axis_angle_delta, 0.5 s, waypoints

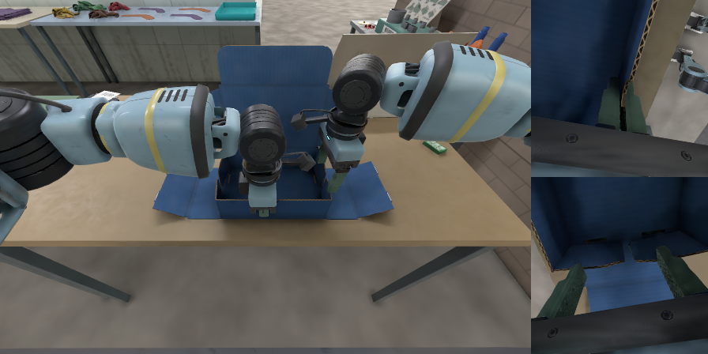R 529 -146 908, 3 1 -100, 100 9 3, 80. L 456 3 861, -1 -1 -100, -100 0 1, 3. Base. Head 0 49. Camera 206 0 1258, 66 0 -75, 0 -100 0

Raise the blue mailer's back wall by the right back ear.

right position: 0.0 0.4 -1.4; rotation: -0.15 -0.38 -0.91 1.2; gripper: 8.0
left position: 0.0 0.0 -0.7; rotation: 0.84 -0.33 0.42 0.7; gripper: 0.0
base: 0.0 0.0 0.0
head: 0.0 -0.1
